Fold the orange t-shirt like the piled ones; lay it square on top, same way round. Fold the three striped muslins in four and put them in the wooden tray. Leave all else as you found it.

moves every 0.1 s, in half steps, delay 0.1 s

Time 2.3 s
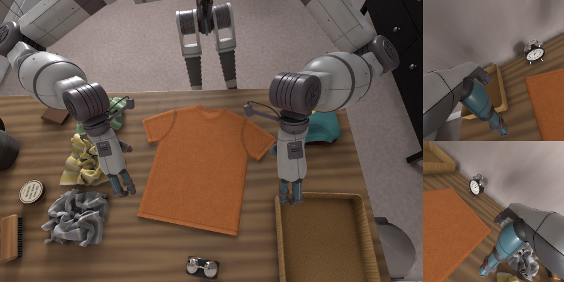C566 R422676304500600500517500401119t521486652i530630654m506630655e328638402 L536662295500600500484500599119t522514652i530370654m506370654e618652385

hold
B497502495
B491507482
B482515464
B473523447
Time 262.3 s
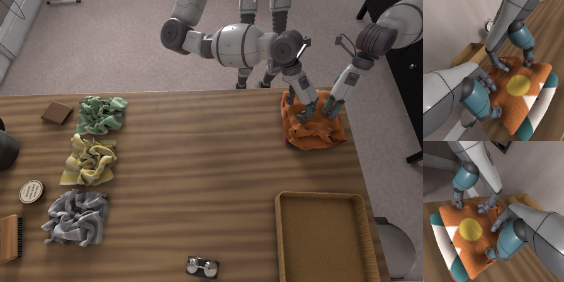C566 R569694369500600500554500416044t522525653i530590654m506590654e455671441 L598695371500600499546500589045t522475653i530410655m506410654e702652464

R498502487 L501500490
R501500490 L500500492
R501500493 L500500494
R501500496 L501500496
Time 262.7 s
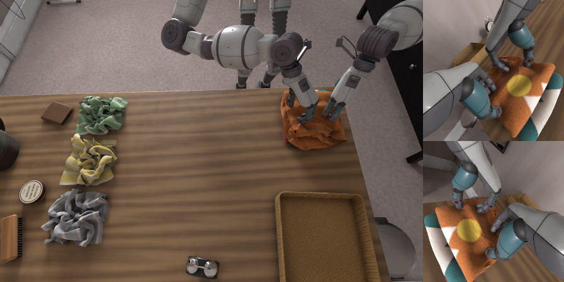C566 R569695367500600500553500415044t522525653i530590654m506590654e456671441 L599695369500600499546500589044t521475654i530410655m506410654e702652463

hold
Lt500499500
hold
hold
hold
Lt499499499
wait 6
Lt500501500
hold
hold
Lt500500501
hold
Lt501499501
hold
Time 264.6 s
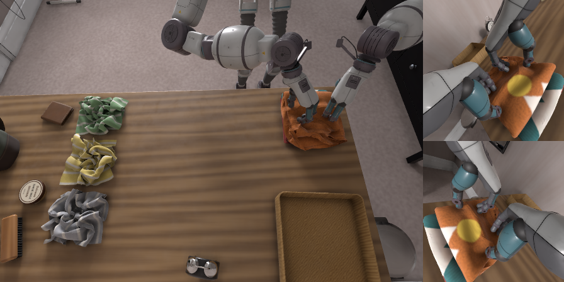C566 R569695366500600500553500415044t522525653i530590654m506590654e456671440 L599695368500600499546500589044t521475654i530410655m506410654e701652463

hold
Lt500500499
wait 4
L500500500501500501500
Lt499500500
hold
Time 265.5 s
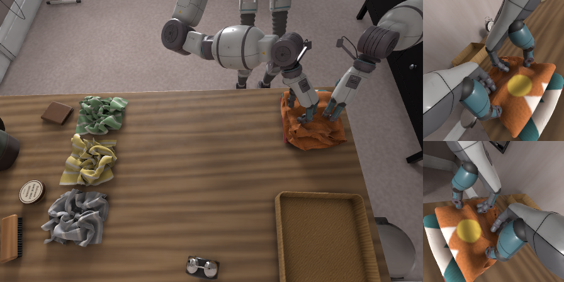C566 R569695366500600500553500415044t522525653i530590654m506590654e456671440 L599695369500600500546500589044t522475653i530410655m506410654e701652463

hold
hold
hold
hold
hold
hold
Lt500499500
hold
hold
hold
Lt500500501
hold
hold
hold
hold
Lt500500499
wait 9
R500500500503498503500 L499502499503500497500
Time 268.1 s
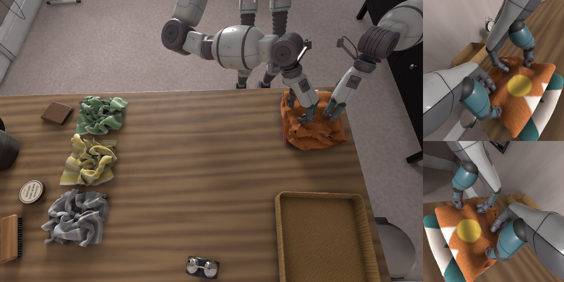C566 R569695366500600500553500415044t522525653i530590654m506590654e456671440 L599695369500600500546500589044t521474653i530410655m506410654e701652463

R501502499509498506500 L499502499507502496500t500499500
R503502497513500510500 L497502497514502494500
R503504494517500511500e524480467 L497504494517500491500
R503504491517500511500 L498504490518500490500t500501500
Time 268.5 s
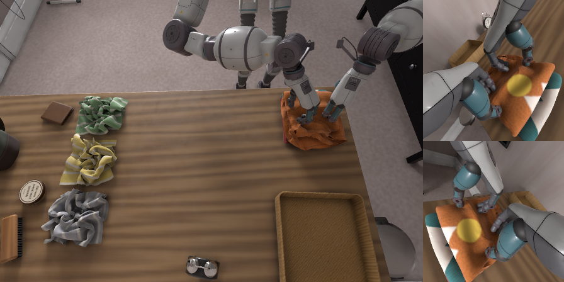C566 R569695367497600505554505416044t522525653i530590654m506590654e458670438 L599695369502600505546495588044t521474653i530410655m506410654e700651461

R501504484516500510500 L498504487517500491500
R503502483 L500500483
R501500482 L500502483
R500500483 L501500484t500499500
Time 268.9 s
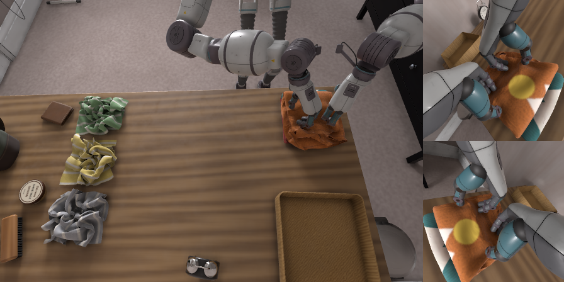C566 R569696364491598515553517417044t522525653i530590654m506590654e463666432 L598696366507599515546483587045t521475653i530410655m506410654e695650454

R501500482 L500498483500500500500
R501500482 L501500482
R503502480 L503504480e494494489
R501500482 L501502482
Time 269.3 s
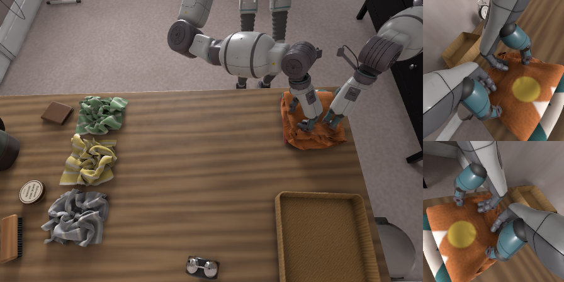C566 R570696361491599514553517417044t522525653i530590654m506590654e464666431 L599696363507598516546483587044t521474653i530410655m506410654e694650452

R500500483 L501500484
R498500487m499500501 L500500489
R500500492 L500500492
Rm500501501
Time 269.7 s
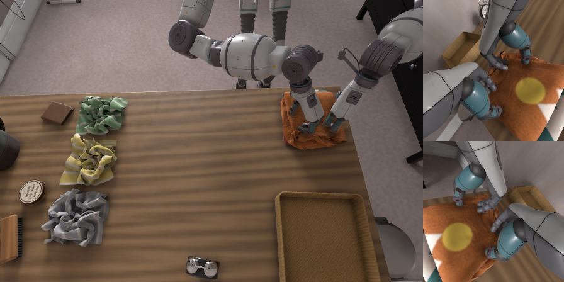C566 R570696358491599514553517417044t522525653i530590654m506590654e465665430 L599696360507598516546483587044t521474653i530410655m506410654e693650450

R500500497m500501500 L500500497
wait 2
Rm500501500 Lm499499501
hold
R500502497 L500500497
R500502494 L501500493
R498500487 L501500487
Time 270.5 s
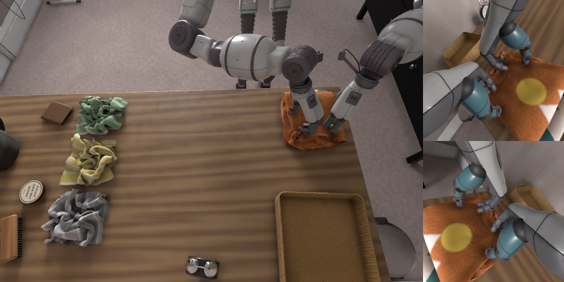C566 R570696357491599514553517417044t522525653i530590654m506590654e466665430 L599696360507599515546483587044t521474653i530410655m505410655e692650450

R498500482 L503502483
R497500477 L501502479m501500499
R497502475 L502500475
R495500470 L504500473
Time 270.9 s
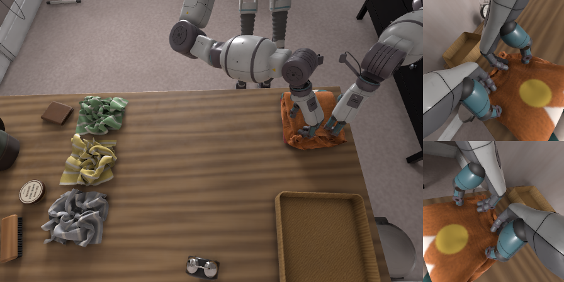C566 R569696354491599514553517417044t522525653i530590654m506590654e467664429 L599696357508599516546483587044t521474653i530410655m505410655e691650449

R495500470 L502500475m500499500
R495500470 L502500475
R497500472500500500500 L502498472
R495500473 L504498470
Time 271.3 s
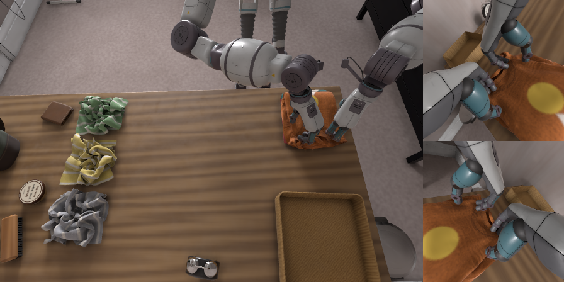C566 R568696348491598515553517417044t522525653i530590654m506590654e468663427 L599696351507598516546483587044t521474653i530410655m506409654e689649446

R495498473 L504498473499500499500
R494494475 L504494476
R494486477 L505486480
R493480482 L508482483
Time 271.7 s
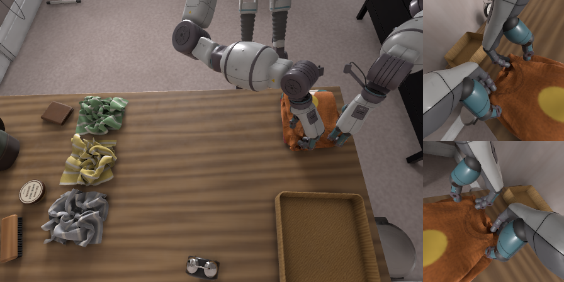C566 R567695343491598515553518417045t522525653i530590654m506591654e470662426 L600695346508598515546483587044t521474653i530410655m506409654e686649444

R493476485e498480490 L508478486
R493476487 L508478489
R491478489 L508476489
R489480492 L511480491
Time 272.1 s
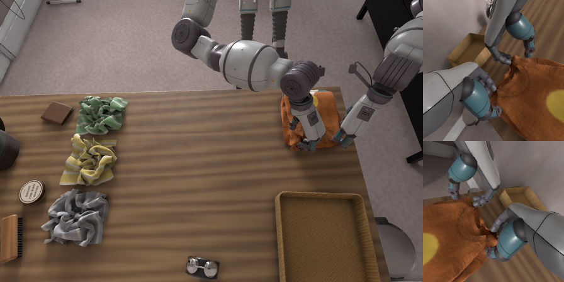C566 R566692340491598515553517417045t522525653i530590654m506591654e470658424 L601692343508599515546483587044t521474653i530410655m506409654e686647442

R486476492500498500500 L513478493
R483476495500496500500 L515478496500502500500
R482478499499496499500 L516478498500504500500
R480480500499496499500 L516478498499504501500
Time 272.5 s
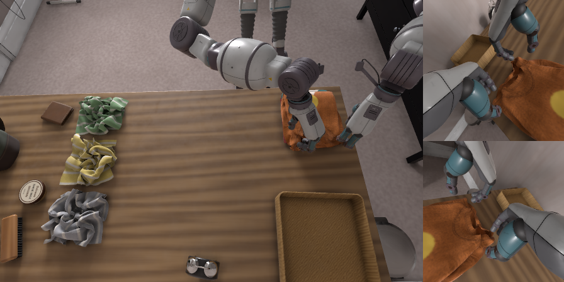C566 R563686338491599514554517418045t522525653i530590654m506591654e469656423 L604687341508599515546483587044t521474653i530410655m506409654e686645442

R479480502499496499500 L514478500499504501500e516484504
R482480502500496500500 L517478500499504501500
R482480502500496500500 L517478500499504501500
R480480500499496499500 L517480500499504501500
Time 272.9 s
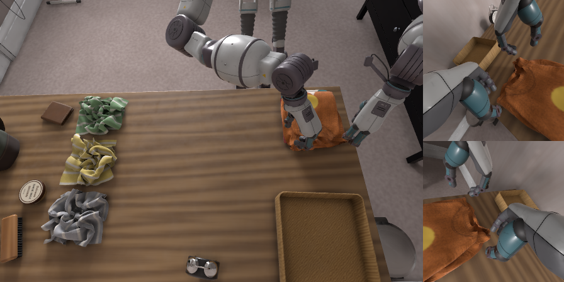C566 R559683338491599513557516419045t522525653i530590654m506591654e465655423 L607683341508599514549484586044t521474653i530410655m506409654e689642442

R480480500499496499500 L517480500499504501500
R480482500499496499500 L516480501500504500500
R483480500 L514480500500504500500
R484484499500498500500 L513484498500504500500
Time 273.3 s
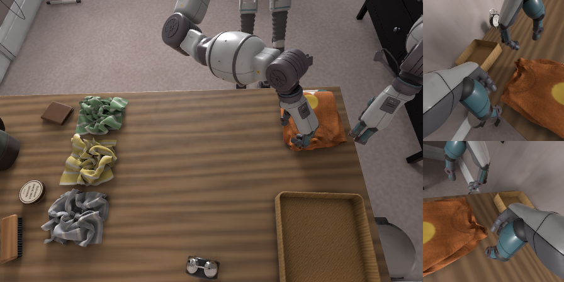C566 R556678338491599512559515421045t522525653i530590654m506591654e462654424 L611678341507599513551485585044t521474653i530410655m506409654e691640443

R489488500500498500500 L510488498
R494494500500498500500 L507494501
hold
R500498500
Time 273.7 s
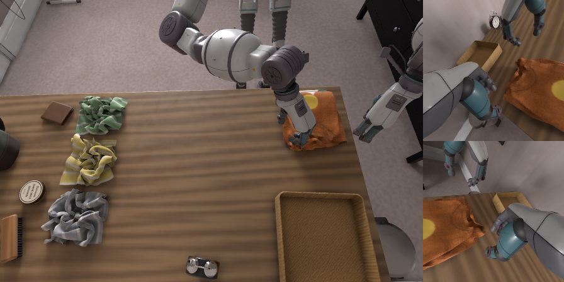C566 R553676338491599511560514421045t522525653i530590654m506591654e460652424 L612676341508599512553485584044t521474653i530410655m506409654e692639444

hold
hold
R502500507499500499500t500502500m500498500 L497500506497500500500t500499500i500502500m500501500
R503500517497502497500t500505500i500497501m500495500 L496498516496498501500t500495500i500505500m500504500
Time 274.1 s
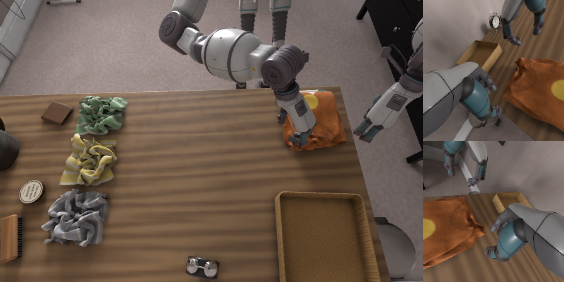C566 R553676338491599511560514422045t522525653i530590654m506591654e460652424 L613676341508599513553485584044t521474653i530410655m506409654e692639444

R508500530494504497500t500505500m500495500 L495500528493496504500i500505500
R510500538493504496500t500504500i500496500m500495500 L492498537492496506500t500496500i500505500m500504500
R511500544491504494500t500504500i500494500m500496500e473516524 L488500544490496504500t500497500i500504500m500504500
R509500548491506494500t500503499i500496499m500499499e471516527 L488500547490494504500t500497500m500504500
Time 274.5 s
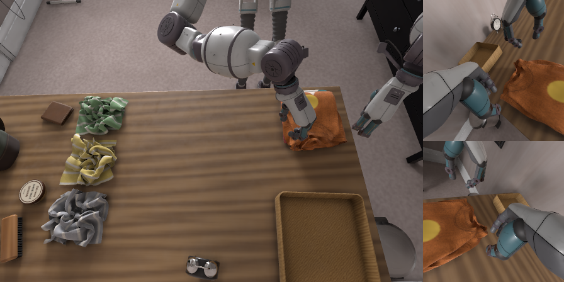C566 R555676343494599508559510420035t522531653i530587655m506585655e458655427 L612676346505600508551490585034t522469653i530415655m506413654e696641448

R512500551491506494500t501513497i500490498m500496499 L485502550492494506500t500494499i500505499m500502500
R513502552493506493500t500501500i500499500m500499500 L488502550492494506500t499500500i500500499
R513500549491506492500t500504500i500497500m500498500 L488500550492494506500t500499500i500501500
R512500551490506493500t499495502i500503501m500501501 L489500548489494506500t501492498i500505499m500503499
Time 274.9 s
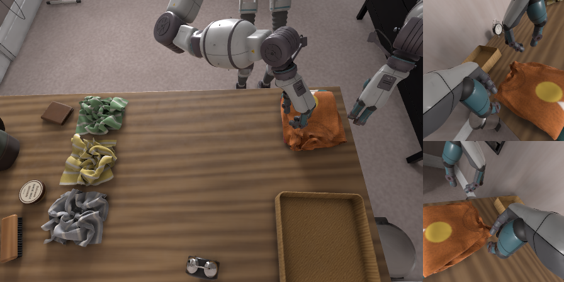C566 R557676351497600502556504417021t522539652i530579654m506582654e453659433 L609676354502600503548497587026t522465653i530420654m506417654e701642456

R512500551491506494500 L488502550489494506500t500499500i500499500m499500500
R512500551491506494500 L488502550490494504500t500503501i500497501m500500501
R513502549491506494500i500501500 L488502550492494506500e522502535
R513504549491506494500 L487504548492494506500e522502535
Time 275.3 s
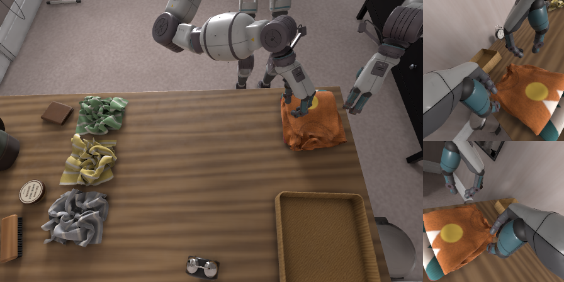C566 R559676361502600496553496415027t522535653i530581655m506582655e449663438 L607676363498600495545506589023t522462652i530421654m506418654e706644464

R513506549491506494500 L485504547492494506500
R513506549491506494500 L484508548490494504500
R513512549491506494500e490522527 L482512547490496504500
R515516548491506494500 L484516545490496504500
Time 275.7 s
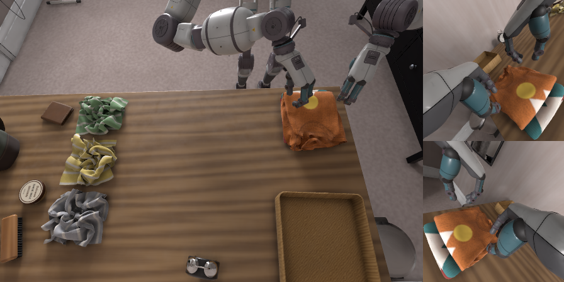C566 R562676372506599488548487413028t521534654i530582654m506582655e447668444 L604676374495599487540514591028t522466653i530418655m506417655e710646471

R516518546491506494500 L484518543492494503500
R518520545493504496500 L482522541492494503500
R518524542493504496500 L481526540493496504500
R515528539493504496500 L482530536493496504500
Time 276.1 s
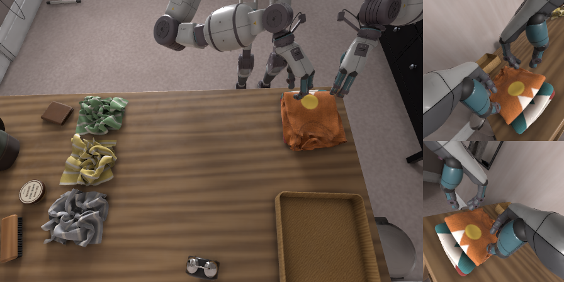C566 R566680381509598482544480412028t521534654i530582654m506582655e447674449 L600680382493598480536521591028t522466653i530418655m506417655e711649477

R513536535494504497500 L486536531494496503500
R510538530496504499500 L489540526496496501500
R507546518496502499500e498520528 L492546517497498500500
R503548511e493514527 L494546509497500500500
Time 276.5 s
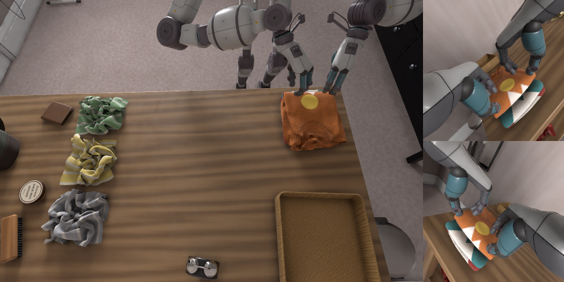C566 R568686388511597478541475412028t521534654i530582655m506582655e448680456 L597686388491597476533525591028t522466653i530418655m506417655e711655483

R501548504e493512524 L499546504
R500542503e497512520 L500542503
R501532501e499508516 L499532501
R499524501 L500524500
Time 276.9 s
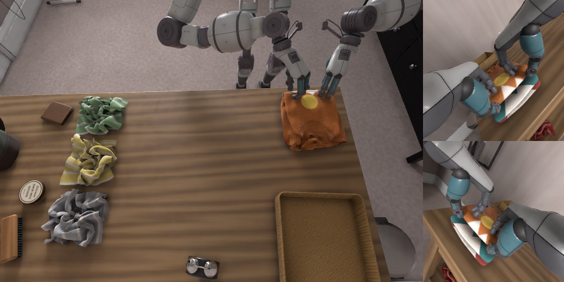C566 R569695389511597476541474412028t521534654i530582654m506582655e446683461 L597695390491596475532527591028t522466653i530418655m506417655e710658486

R500512500 L500512500
hold
Lm500501499
Li500500499
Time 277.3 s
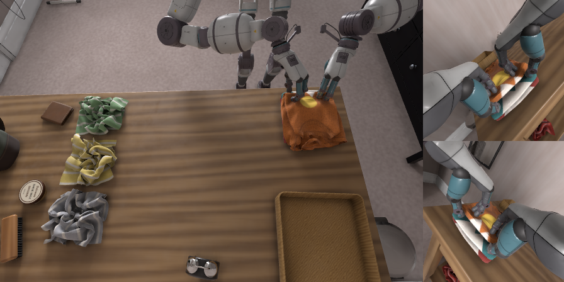C566 R569698389511597476541474412028t521534654i530582655m506582655e446683463 L597698390491596475532527591028t522466653i530418655m506417655e710659487

hold
Lt499501500
Rt500504500i500498500m500497500 Lt500497500i500502500m500502500
Rt500507500i500495500m500494500 Lt500495500i500503500m500504500
R501500499 L499500499
R503498497t500506500i500495500m500494500 L500498497t500496500i500504500m500504500
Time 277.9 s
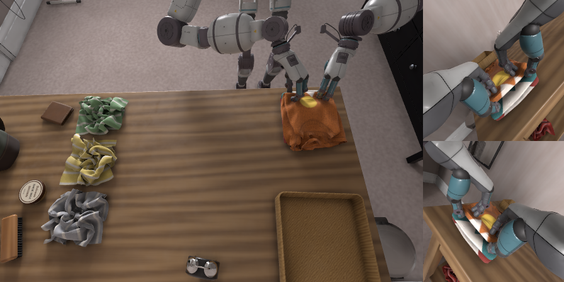C566 R569698389511597476541474412024t521536654i530581655m506581655e446683462 L597698390491596475532527591026t522465653i530418654m506418654e710659487

Rt500506500i500495500m500494500 L499498496t500496500m500504500
R501498496t500506500i500495500m500494500 L499498496t500496500i500504500m500504500
R501498496501502501500t500506499i500494500m500493499 L497498497t500496500i500504500m500505500
Rt500506499i500494500m500493499 L500498497t499496500i500504500m500505500
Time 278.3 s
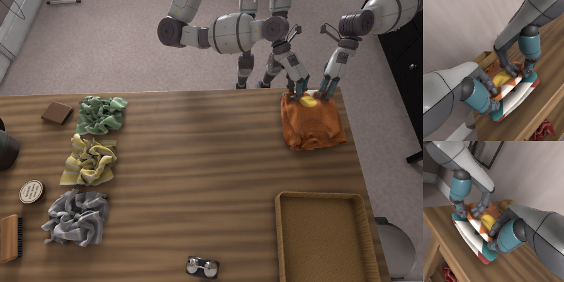C566 R569698389511597476541474412010t522544654i530575655m506574655e447684462 L596698389491596475532527591017t522459653i530422654m506423654e709660487

R503498497t500506499i500494499m500493499 L499498496t499495500i500505500m500505500
R503498497i500493499m500493499 L499496496503498500500t500495500i500505500m500505500
R503498497t500501500i500493500m500497499 L497496497t500494500i500506500m500506500
R503498497t500501499 Lt500494499i500506499m500506499
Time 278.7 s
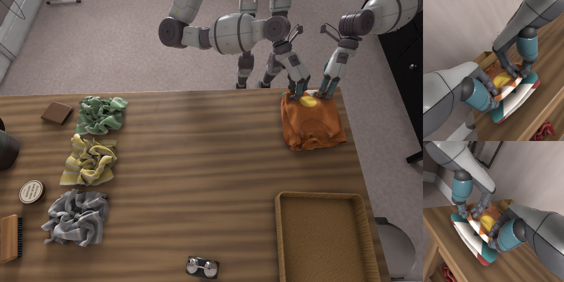C566 R570697388510597477540475412002t521546654i530569655m505568656e448684461 L596697389491597475532526591007t521455654i530427655m506428655e709660486

R503498497t500507498i500493498m501495498 L499500499t500493499i500507499m500507499
Rt502522493i499487494m501490496 L500498497t500497499i500507500m500507499
R501500499t504535486i498480490m501486494 Lt500493498i500504499m500503498
Rt505541481i498475487m501485492 Lt502476492i499513494m501509495
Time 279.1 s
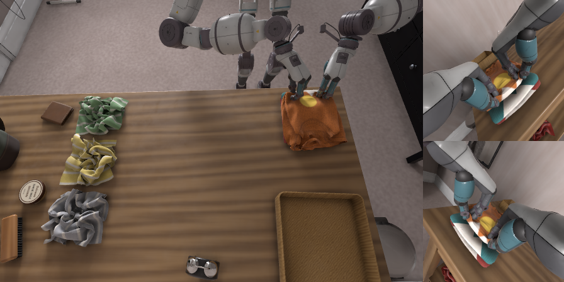C566 R570697388510597477540475412000t521545654i530565655m506567656e448684460 L596696388492597476532526591003t521455655i530431656m506432656e709660485

Ri495477488 Lt504463485i499521490m501513493
Ri493480490 Lt505457481i499526488m501516493
Ri496478489
hold
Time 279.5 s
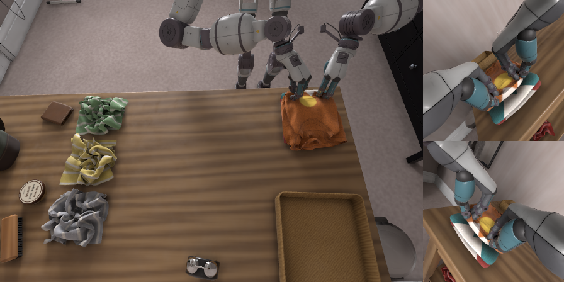C566 R570697387510597477540475412000t519548653i532563654m504565655e449684460 L596696388492597476532526591000t522452654i531431655m506432656e709660485

Lm501516492
R499498501 L500500500t506458480
R499496501 L500496503
R499492504 L499492504
R500490506 L499488507
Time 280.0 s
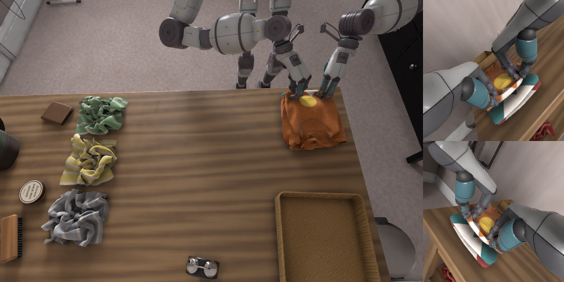C566 R570696388511597477540475412000t519548653i532563654m504565655e448684460 L596696388492597476532526591000t521452654i528431655m506432656e709660485

R499488510 L499488510e507488498
R500488511 L502488513
R500490514 L500492514
R500494517 L500496517
